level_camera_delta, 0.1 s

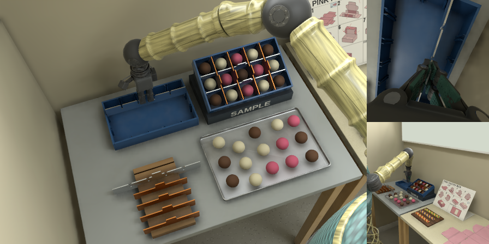R -201 1161 855, -2 100 -1, -31 0 95, 2. Base. Camera 2100, -5 84 54, 100 6 0

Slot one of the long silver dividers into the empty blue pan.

R499509499500500499498 B500500500
